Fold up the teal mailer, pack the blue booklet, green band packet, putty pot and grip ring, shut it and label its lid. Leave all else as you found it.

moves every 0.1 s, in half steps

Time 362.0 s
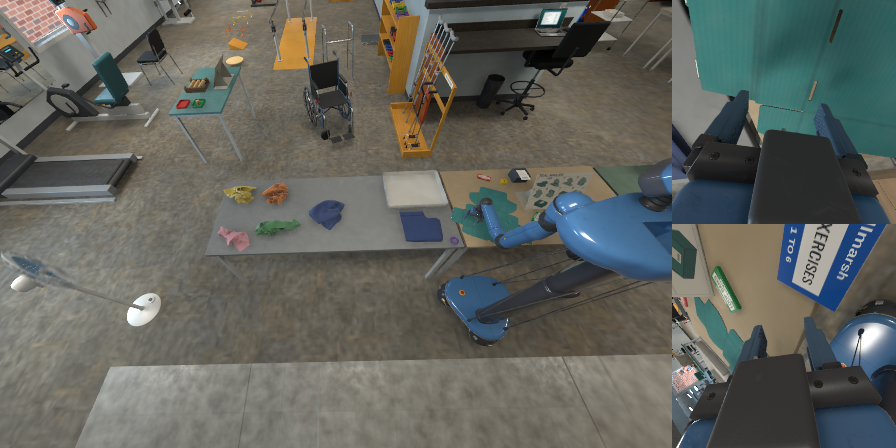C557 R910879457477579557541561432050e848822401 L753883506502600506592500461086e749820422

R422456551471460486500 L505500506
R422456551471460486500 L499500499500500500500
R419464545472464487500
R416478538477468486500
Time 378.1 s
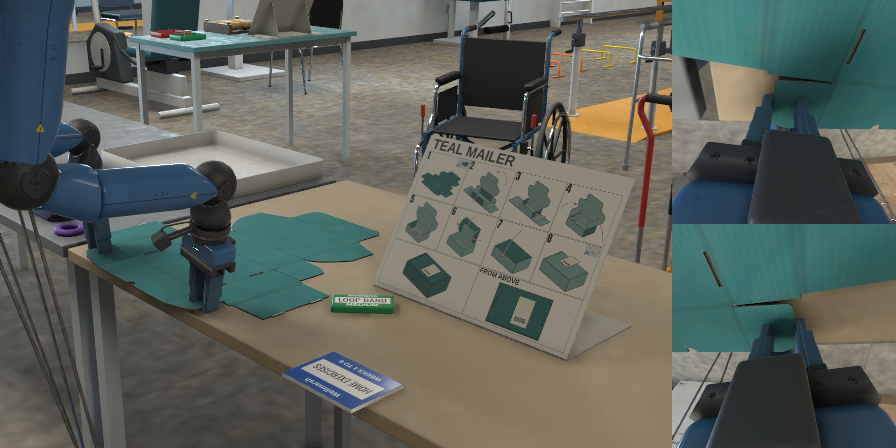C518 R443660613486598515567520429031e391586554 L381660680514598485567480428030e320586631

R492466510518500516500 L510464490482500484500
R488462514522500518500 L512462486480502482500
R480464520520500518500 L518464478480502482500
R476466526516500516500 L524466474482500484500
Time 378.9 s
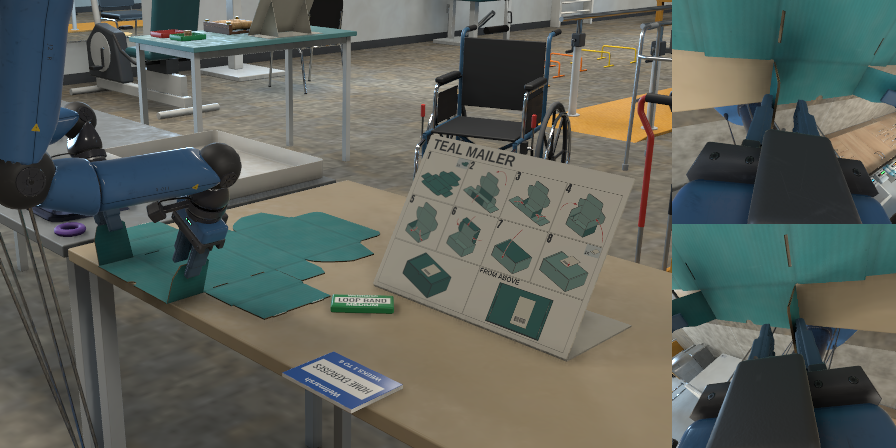C518 R433646624467588535560548436030e390586554 L391646669533588465559452436029e319586631

R456500546 L542500454
R460512544 L540512456
R470530536502500500500 L532530466
R478544526 L522544476
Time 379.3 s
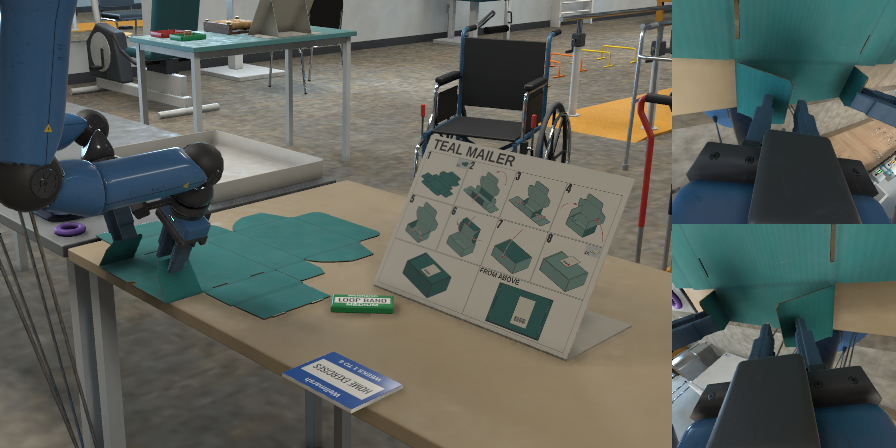C518 R424649634466587536559549436030e394586551 L400649660534587464559451436029e317586634

R486548516 L514548486
R492542508 L508544492
R498526502 L502526496
R500510500 L500510498
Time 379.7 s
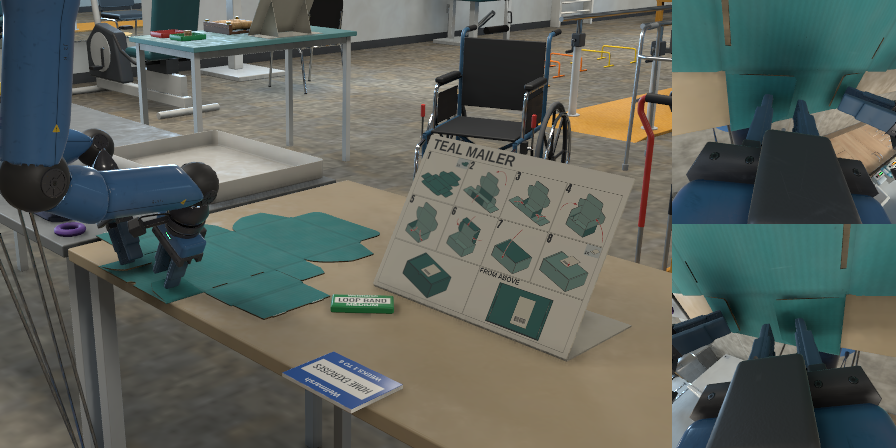C518 R422657636466587537559550437030e396586552 L402657658534587464559450436029e318587636

hold
hold
R500484500496500498500 L500486498502500504500
R502464498490500492500 L498464500508500510500
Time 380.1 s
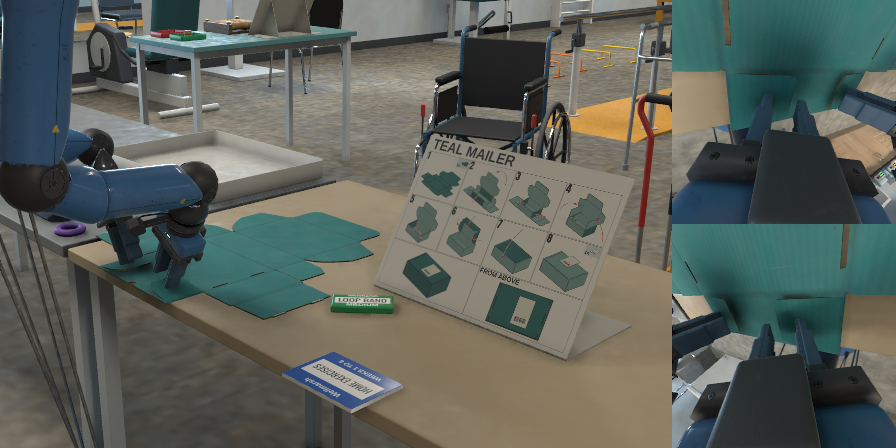C518 R422657636467587536559549436030e396587552 L402657658534587464559451436029e317587636

R510458488484500486500 L488456512516500516500
R520466474480500478500 L476466524524498518500
R524484470486502470500 L472484526532496510500
R522500474498506464500 L476500524536494498500
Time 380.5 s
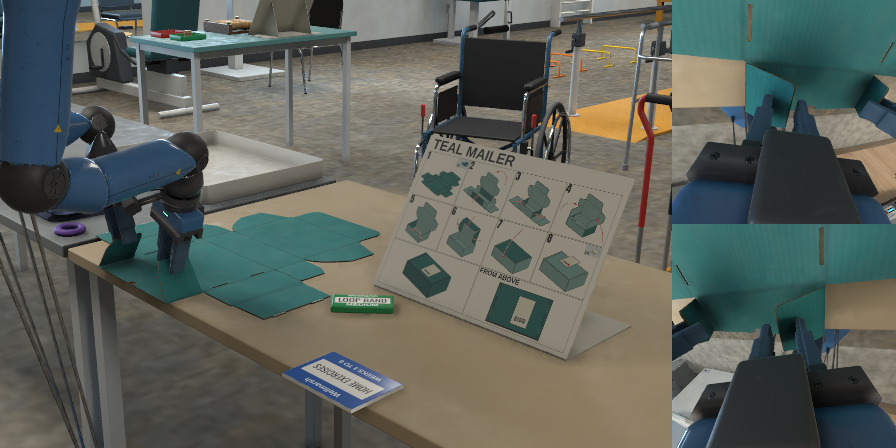C518 R425649632479594526565533431030e396586548 L399649661524594478564467431029e314586635

R518510478512506458500 L480510520540494484500
R514514480520506456500 L482514518542494476500
R514514480524508456500 L482514516542494472500
R516514484524508456500 L486514516542494472500
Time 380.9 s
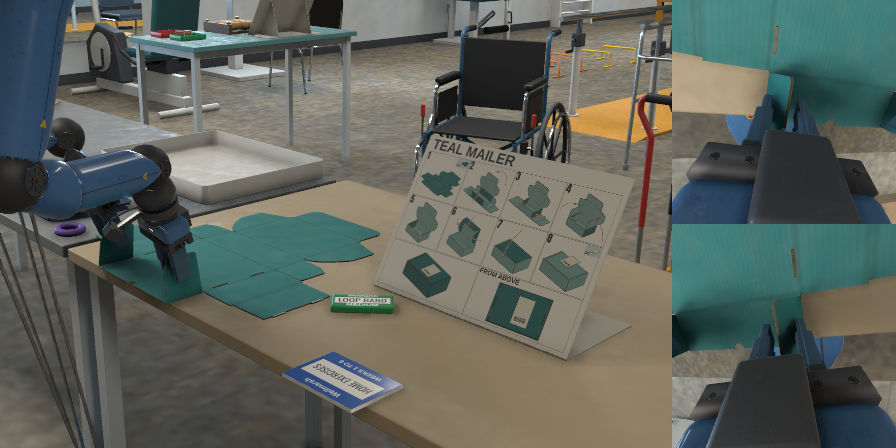C518 R430652627514592537569517430030e393581533 L394652666538592512565483426029e298581634

R520514492522506456500 L494514520542492474500
R524516502520506456500 L502514524542492476500
R526516510518508456500 L512516528542494478500
R526514514516508458500 L518514526540494480500
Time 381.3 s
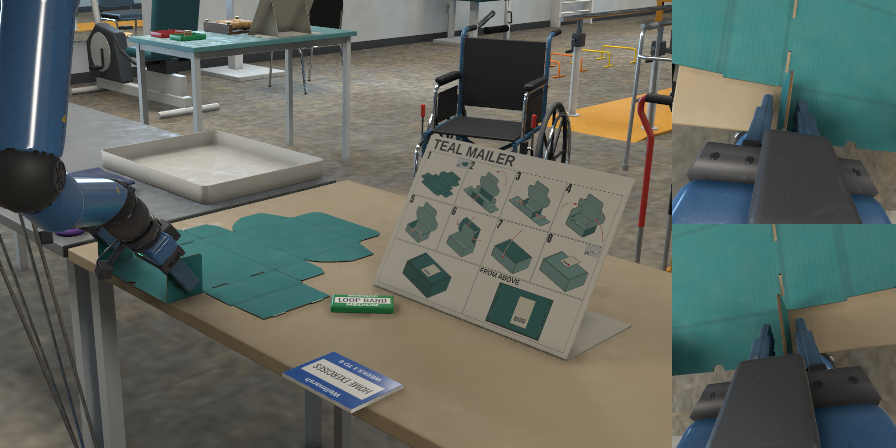C518 R434655626541578547570506429030e404578526 L393655670550578538566494425029e291578644

R518506512512504472500 L514506516526496486500
L506500506510498494500
hold
hold
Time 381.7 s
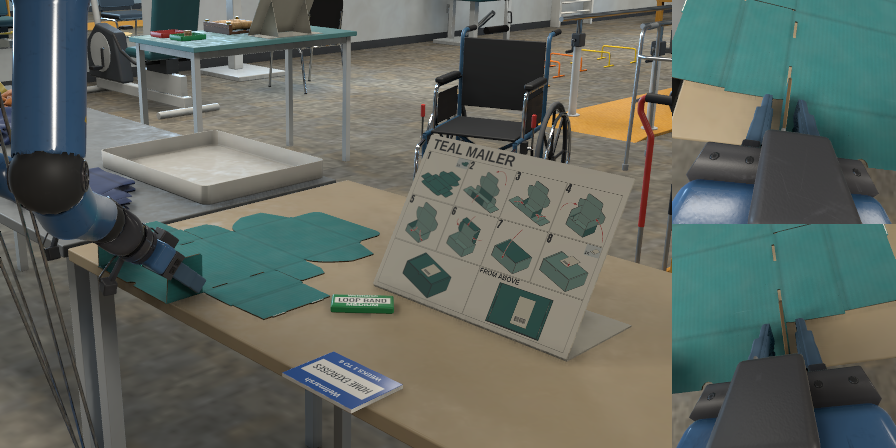C518 R437656628554567551568500427030e409579528 L395656673555567550568500427029e293579649

hold
hold
R502500502
R502500504
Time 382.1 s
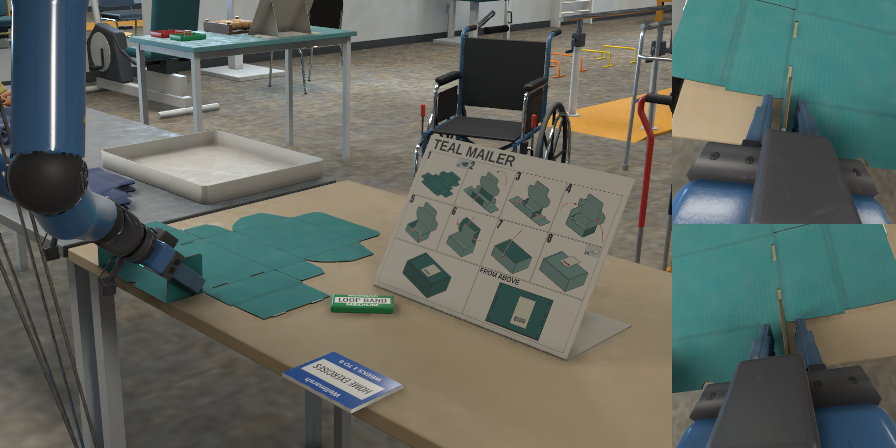C518 R437656628554567551568500427030e409579528 L395656673554567550568500427029e293579649

R500500502
hold
hold
hold
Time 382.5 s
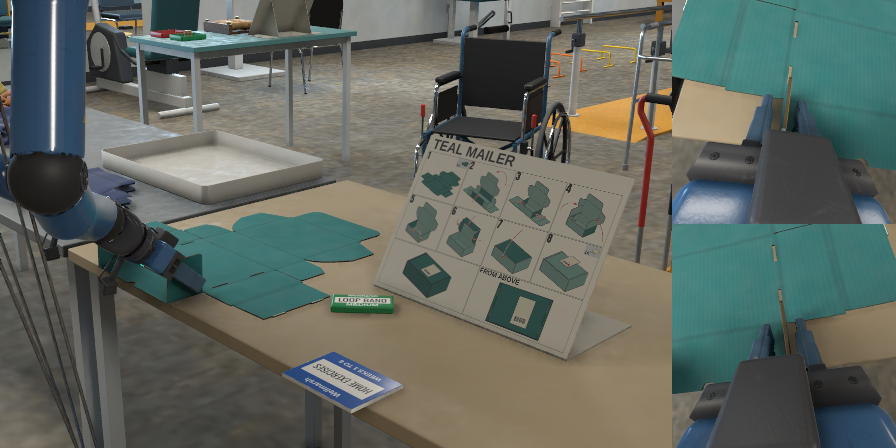C518 R437656628554567551568500427030e409580528 L395656673554567550568500427029e293579649

R500500500500500500470 L500500500500500500470
hold
hold
hold
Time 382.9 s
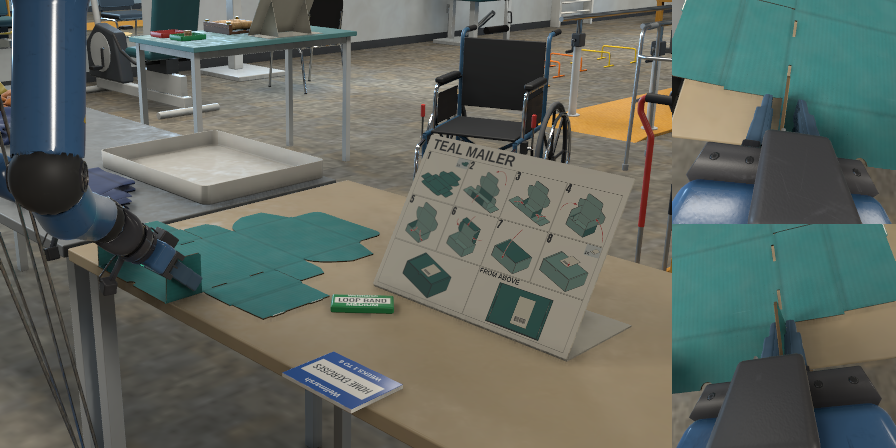C518 R437656628554567551568500427008e409580528 L395656673554567550568500427029e293579649

hold
hold
hold
L500500500
R502500500494500506500 L502500502496500506500
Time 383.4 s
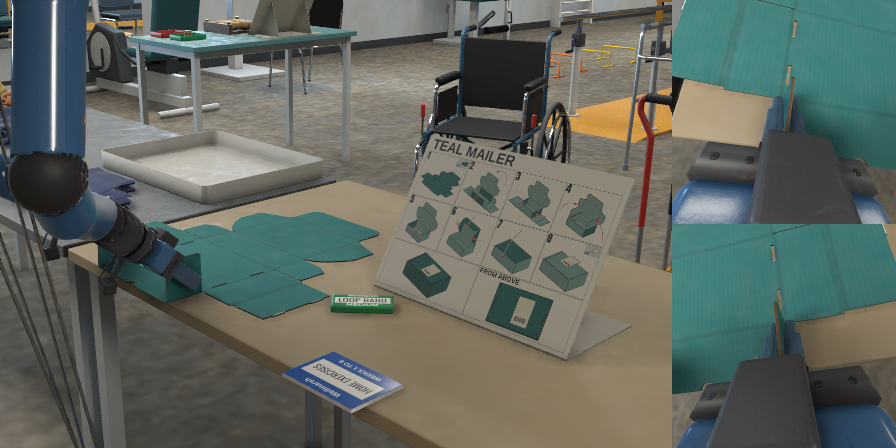C518 R437656628554567550568500427006e409580528 L395656673554567550568500427006e293579649

R506500504482500518500 L504500504484498520500
R508498504472500528500 L506500508474498530500
R508500506468502534500 L506500508470500534500
R508500506468502534500 L506502508468500534500
